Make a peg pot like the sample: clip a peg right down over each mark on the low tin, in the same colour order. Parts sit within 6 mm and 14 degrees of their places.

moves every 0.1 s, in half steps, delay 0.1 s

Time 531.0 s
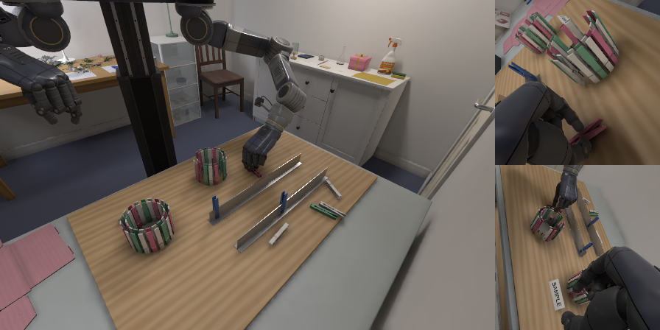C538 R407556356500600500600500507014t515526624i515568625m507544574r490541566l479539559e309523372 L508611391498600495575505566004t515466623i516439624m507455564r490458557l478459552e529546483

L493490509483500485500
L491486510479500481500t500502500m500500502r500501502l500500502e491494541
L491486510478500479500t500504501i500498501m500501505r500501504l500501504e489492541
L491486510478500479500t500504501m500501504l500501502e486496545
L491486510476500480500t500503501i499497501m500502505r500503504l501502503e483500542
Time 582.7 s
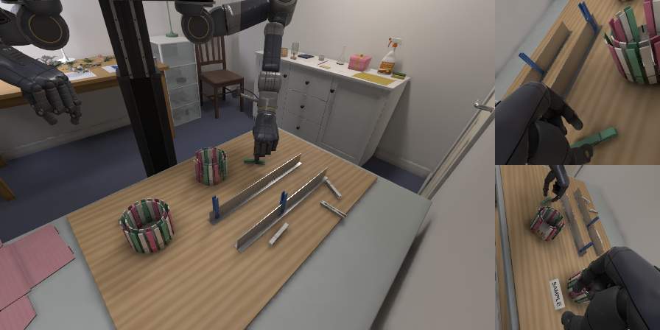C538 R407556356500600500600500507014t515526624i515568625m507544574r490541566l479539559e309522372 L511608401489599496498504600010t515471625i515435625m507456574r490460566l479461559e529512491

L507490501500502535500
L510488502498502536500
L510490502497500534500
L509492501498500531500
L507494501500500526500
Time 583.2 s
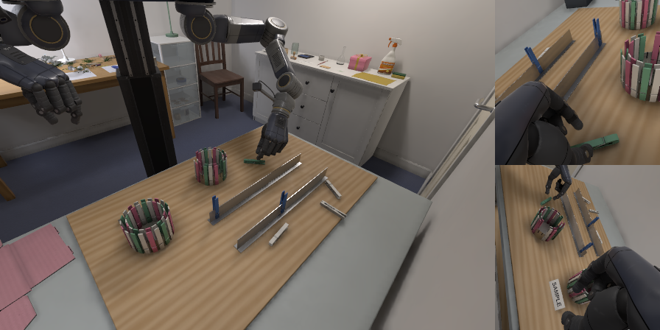C538 R407556356500600500600500507014t515526624i515568625m507544574r490541566l479539559e309522372 L513605402459591495497504600010t515471625i515435625m507456574r490460566l479461559e525534503

L505494502500500520500
L503496501498500512500
L501498502500500504500
hold
L498498501
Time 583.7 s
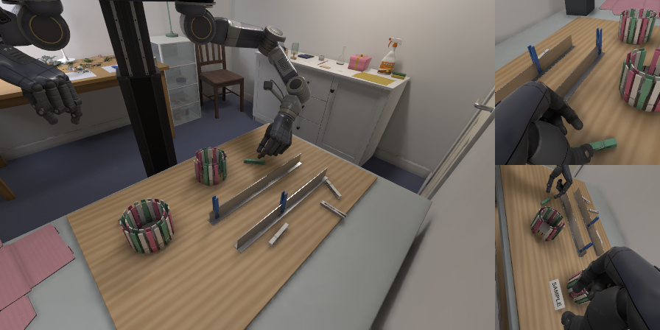C538 R407556356500600500600500507014t515526624i515568625m507544574r490541566l479539559e309522372 L514604402447585494496504600010t515471625i515435625m507456574r490460566l479461559e524540502

hold
hold
L498516501500512500500e507506482
L498530501500520500500
L497536499500516500500
L500534500
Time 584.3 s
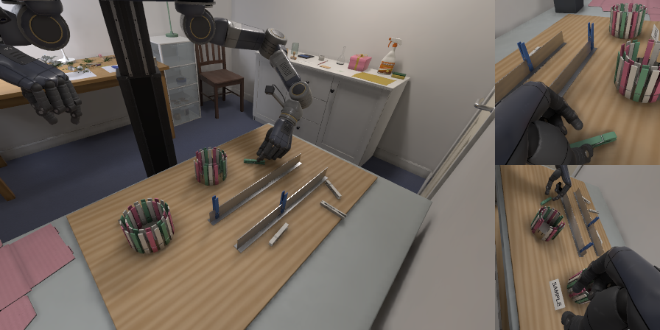C538 R407556356500600500600500507014t515526624i515568625m507544574r490541566l479539559e309522372 L514608402447585499505504600010t515471625i515435625m507456574r490460566l479461559e525542499

L499524503
L497514503
hold
hold
Lt499496500i501505500
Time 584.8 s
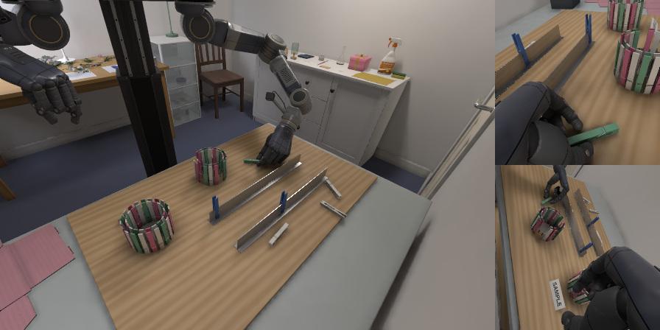C538 R407556356500600500600500507014t515526624i515568625m507544574r490541566l479539559e309522372 L514612402447585500507504600009t516470624i515435625m507456574r490460566l479461559e525546497

hold
L496506502i500505500
Lt498495500i500505500
Li500505500
Lt498495500i501505500
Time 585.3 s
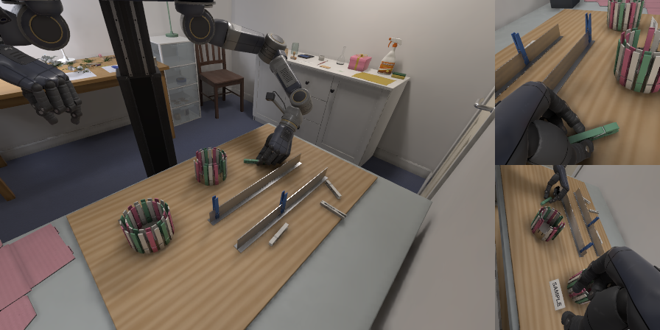C538 R407556356500600500600500507014t515526624i515568625m507544574r490541566l479539559e309522372 L514613402447585500507504600002t518466625i516442626m507456574r490460566l479461559e525546497

Lt497498500
Lt498495498i501505498r500500499
Lt498491497i502510496m500500497r500500497l500500498
Lt498490496
Lt498489497i501510497m500500497r500500497l501500497e494512502
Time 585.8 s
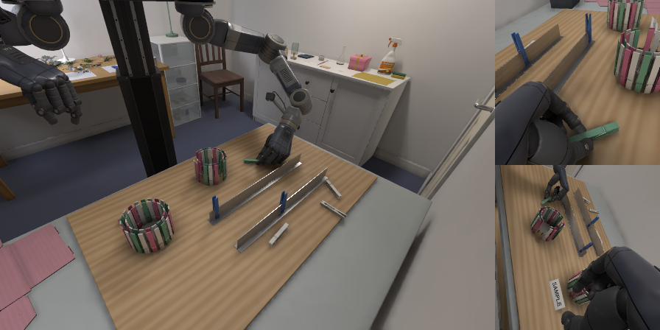C538 R407556356500600500600500507014t515526624i515568625m507544574r490541566l479539559e309522372 L514613402447585500507504600000t518465625i517445625m507456571r490460564l479461558e525546497

Lm500500497r500500497e485534506
Lm500500497r500500497l501499498e475558506
Lm500500497r500500497l500500498e469566504
Le468564501
Li502510496m500500497r500500497l500500498e465564495
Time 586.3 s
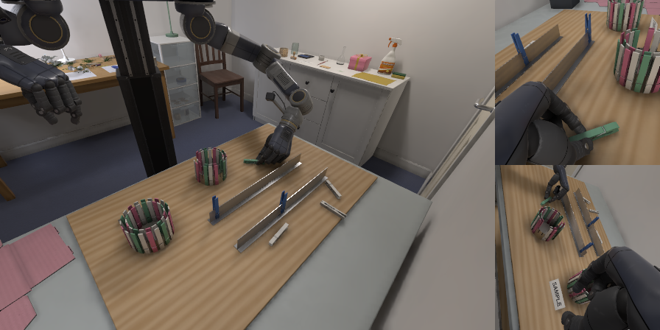C538 R407556356500600500600500507014t515526624i515568625m507544574r490541566l479539559e309522372 L514613402447585500507504600000t518464625i516445626m507456567r491460560l479460554e520556498

Le462564492
Lm500500497r499499498l500499498e461562486
Le459560480
Le459558476
Lm500499499r500498499l500499499e460556471
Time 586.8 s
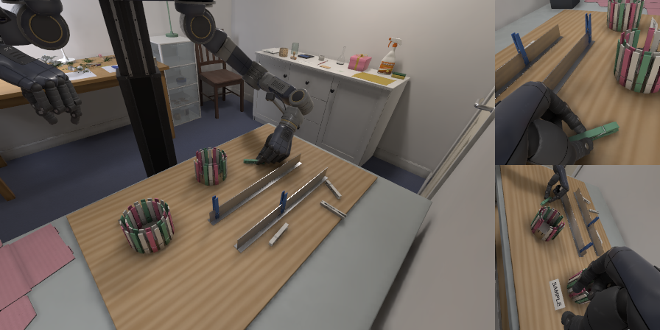C538 R407556356500600500600500507014t515526624i515568625m507544574r490541566l479539559e309522372 L514613402447585500507504600000t518464625i516445626m507456564r490460557l478459552e510572496

Le459552470
Le459546465
Le460542463
Le462538462
Le464534461
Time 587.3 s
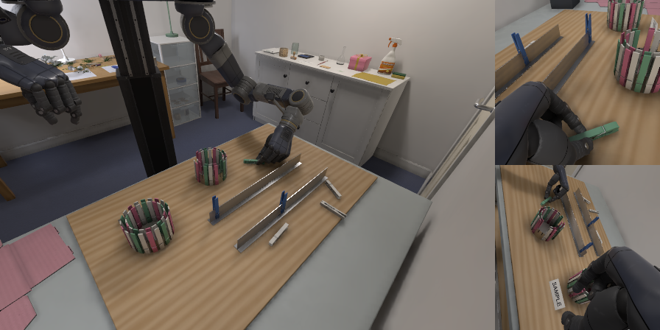C538 R407556356500600500600500507014t515526624i515568625m507544574r490541566l479539559e309522372 L514613402447585500507504600000t518464625i516445626m507455563r490458556l478458551e498587485

Le466528460
Le468524461
Le472520464
L496502502
L496500502
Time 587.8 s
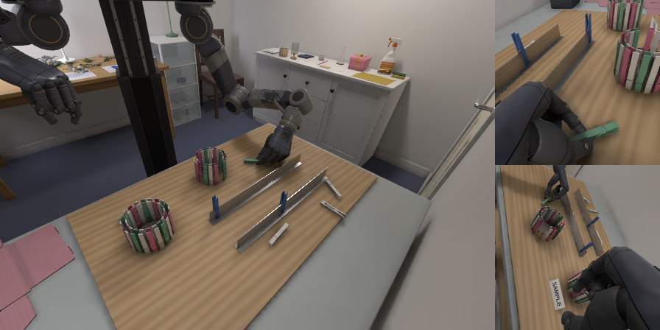C538 R407556356500600500600500507014t515526624i515568625m507544574r490541566l479539559e309522372 L514613402447585500507504600000t518464625i516445626m507455563r490458556l478458551e491592477

L498494501
L498488501
L501482502t501491497i501508497r500499499
L501480502t501494498i500505498m500500501r500499500
L501476502t501495499i500504499m500501502r500500502l501501502
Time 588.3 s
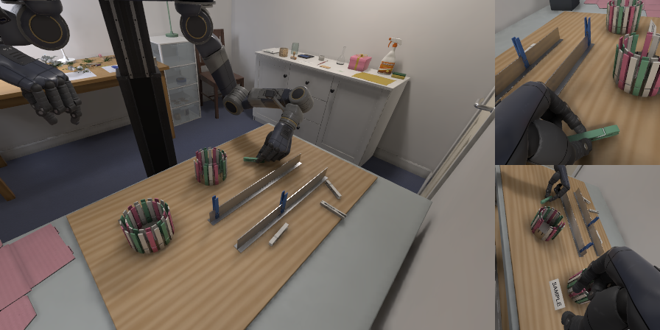C538 R407556356500600500600500507014t515526624i515568625m507544574r490541566l479539559e309522372 L514610401447585500507504600000t517464625i516444626m507455563r490457556l478458551e491592477

L499468503m500501503r500501503
L498458501m500501503l500501502
L498450501i501506498r500501502l500500502
L498454501500500496500
L498466501499498487500
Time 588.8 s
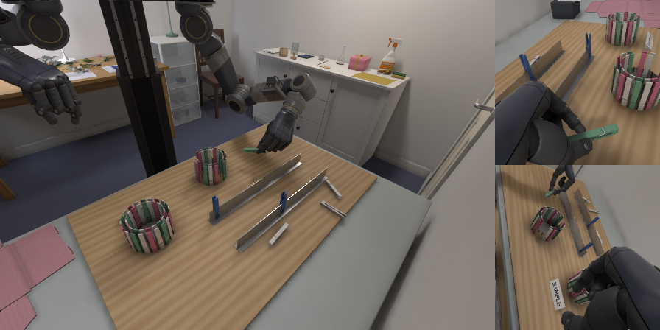C538 R407556356500600500600500507014t515526624i515568625m507544574r490541566l479539559e309522372 L514599401448585500507504600000t517464625i516444626m507456567r490459559l478460554e495590476

L497480499498498479500
L497492499499498472500
L496498500499496468500
L494500501499496466500
L495498498499496466500
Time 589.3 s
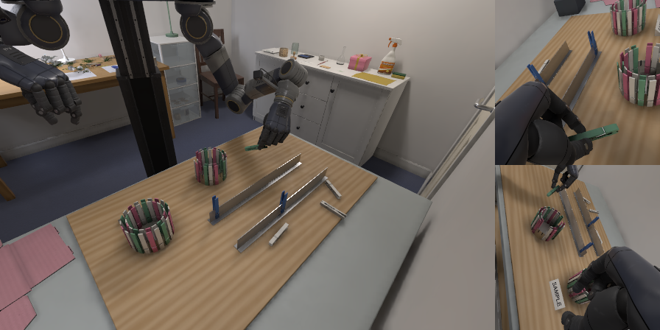C538 R407556356500600500600500507014t515526624i515568625m507544574r490541566l479539559e309522372 L514596401470595498505504600000t517464625i516444626m507456567r490459560l478459554e494591477

L495498498499498466500
L495498498498498464500
L495500498500496463500
L495500498500496463500
L496500500500496465500
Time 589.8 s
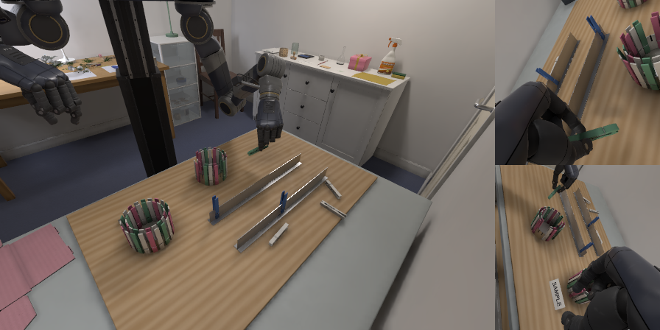C538 R407556356500600500600500507014t515526624i515568625m507544574r490541566l479539559e309522372 L514596400507600497503503600000t517464625i516444626m507456567r490459560l478459554e484595478

L496500500500496465500
L495500498500498463500e452514501
L495502498500498463500
L496502500500496465500
L495502498500496465500
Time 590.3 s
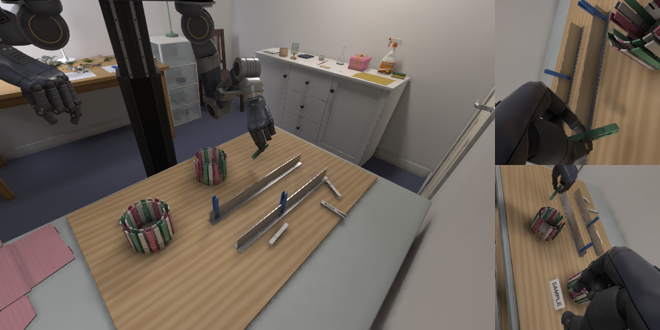C538 R407556356500600500600500507014t515526624i515568625m507544574r490541566l479539559e309522372 L514597399537593497501503600000t517464625i516444626m507456567r490459560l478459554e473598477

L497502497500496463500
L497500497500496463500t501494498m500500501
L497500499500496465500
L498504501502496464500t501493498i501506498
L498506501502496464500t500495498m500500499
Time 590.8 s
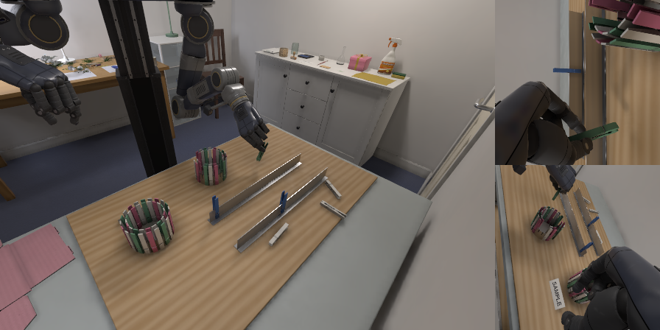C538 R407556356500600500600500507014t515526624i515568625m507544574r490541566l479539559e309522372 L514596398566575499498503600000t518464625i516444626m507456568r490459560l478459554e439598469

L498506501501496467500e415464510
L498504501502498469500i501505499
L499502498501498476500m500500501
L499502498499498483500
hold
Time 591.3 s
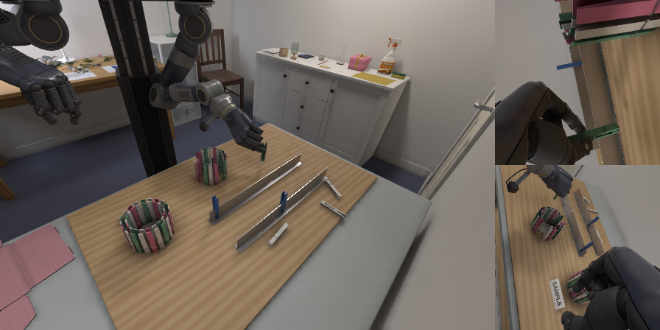C538 R407556356500600500600500507014t515526624i515568625m507544574r490541566l479539559e309522372 L514596397584555502496502600000t518464624i516444626m507456567r490459560l478459554e419589472

hold
L502500504500500500500
hold
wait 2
L514514496501512502500
L524526490503522501500
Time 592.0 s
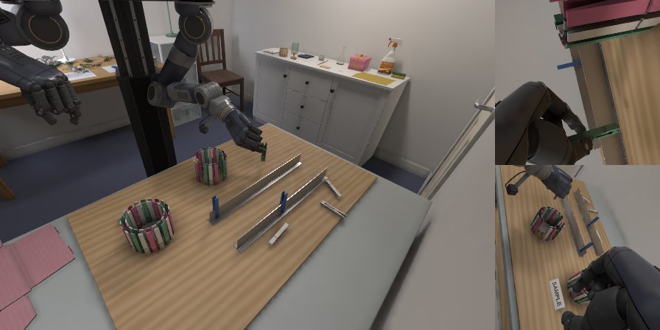C538 R407556356500600500600500507014t515526624i515568625m507544574r490541566l479539559e309522372 L514597397585553502496502600000t518464624i516444626m507456568r490459560l478459554e417588472

L521522493502516499500
L509518501500506500500
L499512503
L496506502
hold
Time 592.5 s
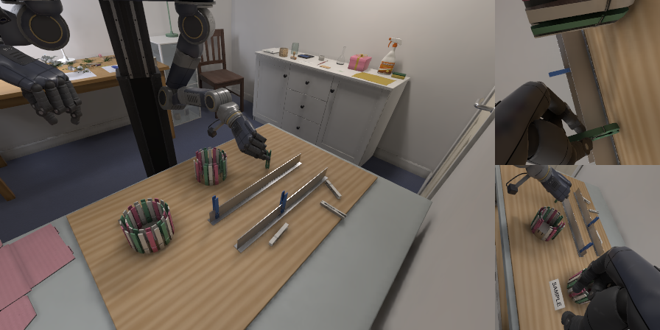C538 R407556356500600500600500507014t515526624i515568625m507544574r490541566l479539559e309522372 L518602395585553494507501600000t518464624i516444626m507456568r490459560l478459554e425592476

Lt500497499i501504498
L503500503t500499500i500501500
Lt500501500i500499500
Lt500502500i500498500
Lt500503500i499497500
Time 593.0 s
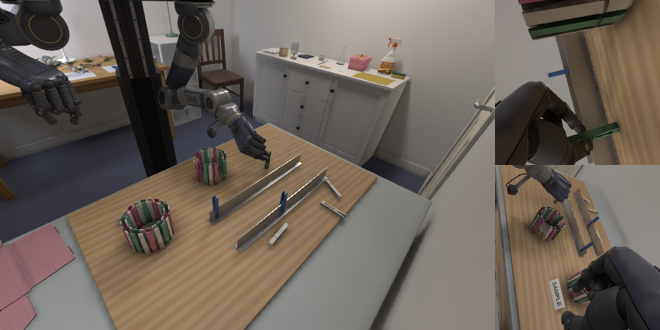C538 R407556356500600500600500507014t515526624i515568625m507544574r490541566l479539559e309522372 L518603395585553494507501600001t518465625i516443626m507456568r490459560l478459554e425592476

Lt500504500i499495500
Lt499510500i499489500m500500502r500500502l500500502
Lt498507500m500501503r500501504
Lm500501504r500501505
Li500499499m499501503r500501503l500500502
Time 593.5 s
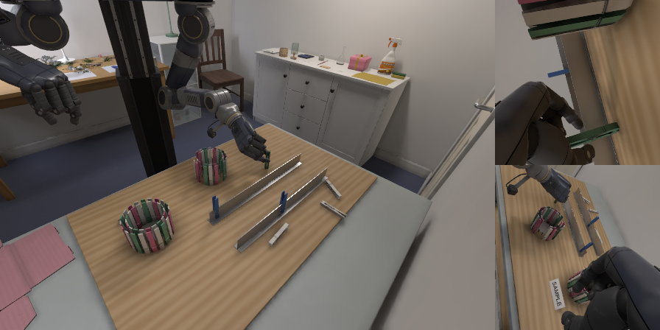C538 R407556356500600500600500507014t515526624i515568625m507544574r490541566l479539559e309522372 L518603395585553494507501600015t516474625i515433626m507457570r490459562l478459556e425592476

Lm499500502r500500502
Lm500499502l501502503
L499498503
L499488503l500501501
L499476503
L499462503
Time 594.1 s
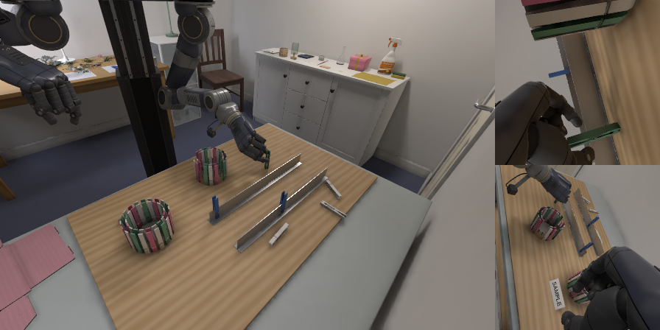C538 R407556356500600500600500507014t515526624i515568625m507544574r490541566l479539559e309522372 L517602395585553494507501600016t516475624i515431625m507456574r490460566l479461560e425592476

L499452503e519510488
L499452503
L500458504t500499500i500499500
L502464504500504504500t500495499i500504499m500500499
L503470503501510508500t500499500i500502500m499500500
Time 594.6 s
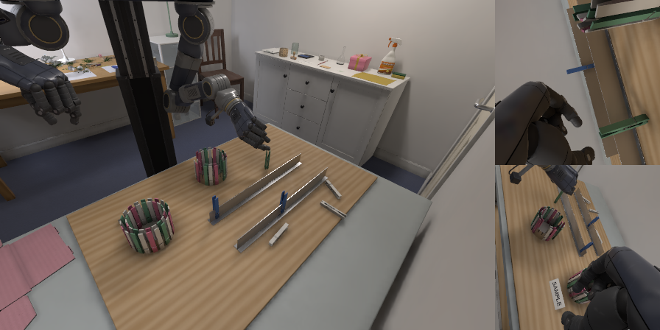C538 R407556356500600500600500507014t515526624i515568625m507544574r490541566l479539559e309522372 L517590395585553494507501600016t516475624i515431625m507456574r490460566l478461559e430595474

L504484505501518513500t500496499i500502500l501500500
L504494505503524516500t500493498i501506499m500500498r500500497l501499498
L504496505503526518500t499502500i499500500m500500501r499500500l501500500
L504496505504528520500t499504501i499498501m500500501r500500501l500500501
L504498505507530521500
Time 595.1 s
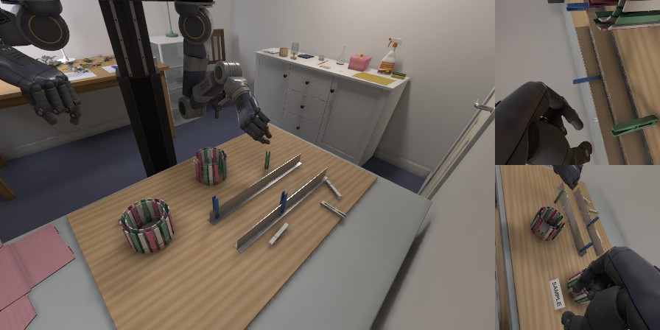C538 R407556356500600500600500507014t515526624i515568625m507544574r490541566l479539559e309522372 L517586395575563481524500597008t515469623i516436624m506457573r490460564l479461558e447600473

L505498507509530520500
L504498505509530520500
L503496503509530520500
L503496503510530519500
L505498502512530519500
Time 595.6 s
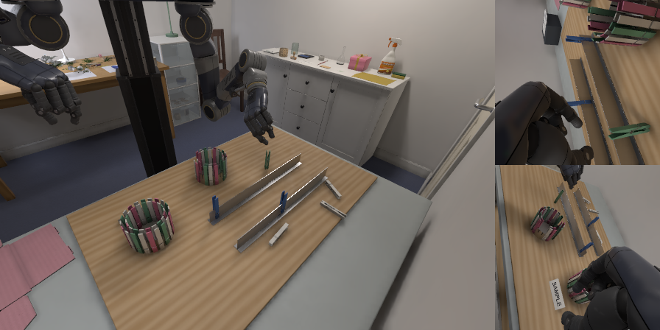C538 R407556356500600500600500507014t515526624i515568625m507544574r490541566l479539559e309522372 L518586395555577468551500586014t515473624i515432626m506457574r490460566l479461560e473599474

L505498502511530517500
L503496503511530517500e573468504
L503496501513530516500
L504498500515528515500
L503498501516530513500
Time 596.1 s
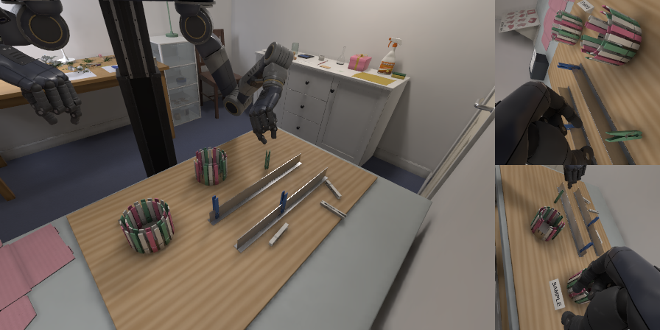C538 R407556356500600500600500507014t515526624i515568625m507544574r490541566l479539559e309522372 L518586395531589466573500568014t515473624i515432626m506457574r490460566l479461560e494591475

L502496499518530512500e561458489
L504498498518530512500e566448498
L503498501517530510500e566440502
L503498501519528509500e563436499
L502498499518528507500e558432493
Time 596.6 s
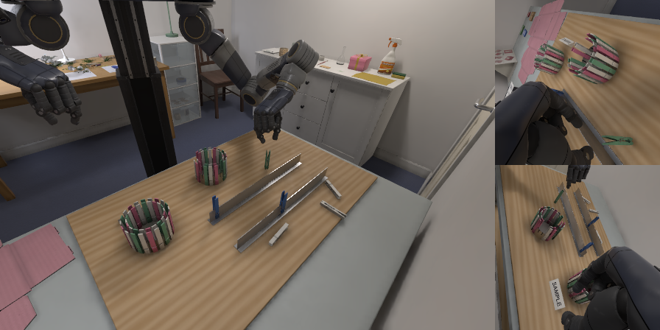C538 R407556356500600500600500507014t515526624i515568625m507544574r490541566l479539559e309522372 L518586395512596476590500545014t515473624i515432626m506457574r490460566l479461560e511578473

L502498499518530507500e553430486
L502500499520530507500e547430478
L501500497519528505500e538436471
L499498498516524502500e528446469
L498498501512518502500e520458474
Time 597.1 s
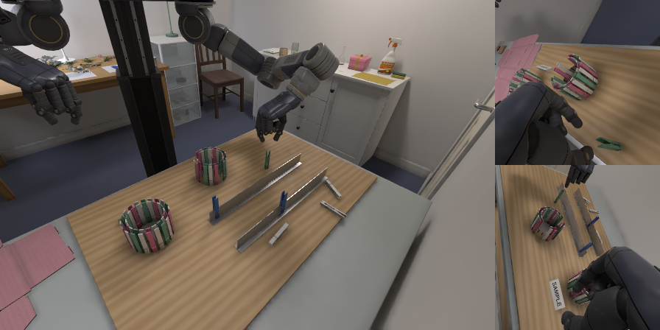C538 R407556356500600500600500507014t515526624i515568625m507544574r490541566l479539559e309522372 L519586395501600493598500518014t515473624i515432626m506457574r490460566l479461560e525559468

L498498501509512501500
L500498500504506500500
hold
L499498503
hold
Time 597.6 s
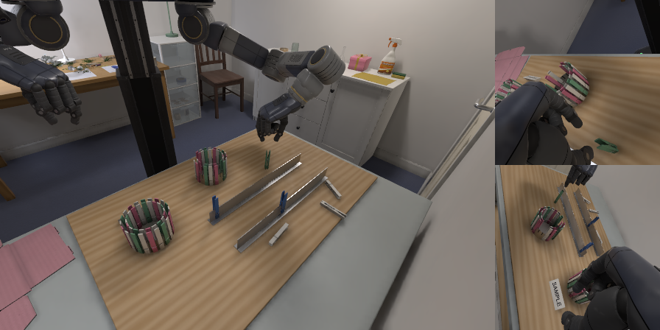C538 R407556356500600500600500507014t515526624i515568625m507544574r490541566l479539559e309522372 L519586395500600500600500508014t515473624i515432626m506457574r490460566l479461560e528553464

hold
hold
L501520502500504500500e504490500
L501540502500506500500e505488502
L501546502500504500500
L501544502t500495500i500506500
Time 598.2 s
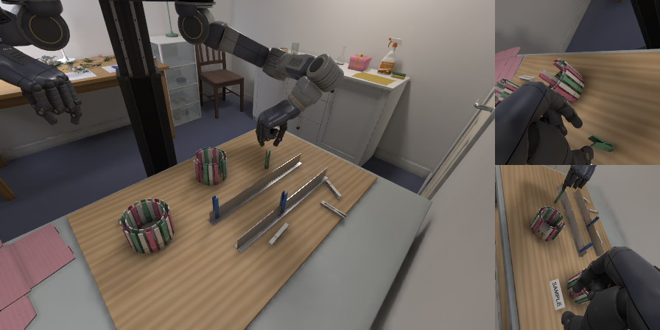C538 R407556356500600500600500507014t515526624i515568625m507544574r490541566l479539559e309522372 L519592395500600500600500505014t515473624i515432626m506457574r490460566l479461560e528552465

L499534503
L499522503t500495500i500507500
Lt500496500i501507500
Lt500496500i501507500
L498498501t500496500i501507499
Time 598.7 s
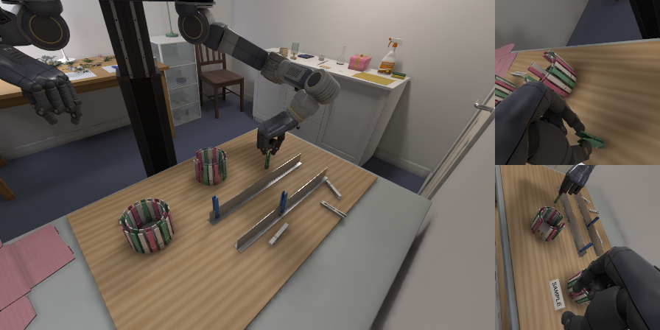C538 R407556356500600500600500507014t515526624i515568625m507544574r490541566l479539559e309522372 L519598395500600500600500505003t515467624i516441626m506457574r490460566l479461560e527556465

Lt501497499i501505498
Lt501492497i501509496m500500498r500500498l500500498
L499498503t501486495i502514495m500500497r500500497
L499486503t501485495i502514495m500500497l501500497
L499470503m500500497r500500497e508478499
